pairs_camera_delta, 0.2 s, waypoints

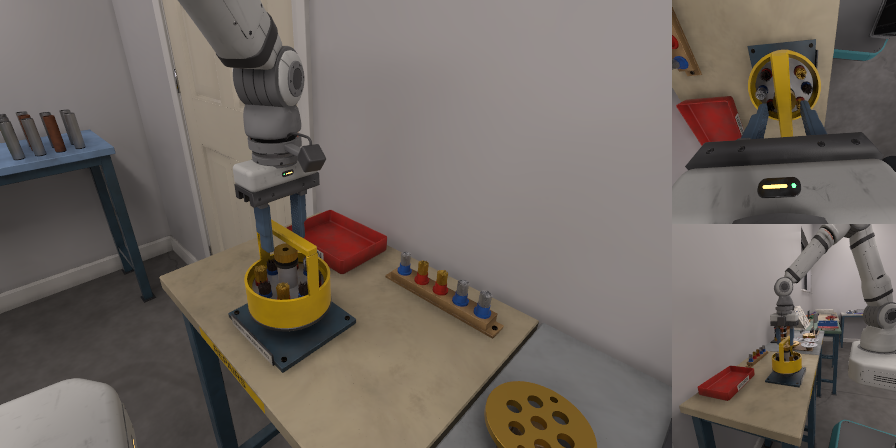R -79 18 562, 1 88 48, -74 33 -59, 46. Base. Camera 1243, -1 -88 -47

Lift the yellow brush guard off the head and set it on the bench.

position x=+3 y=-1 z=-6 rotation rx=+0.0 ry=+0.4 rz=+0.2 grip=-40 | base forward=+0 left=+0 turn_left=+0.0
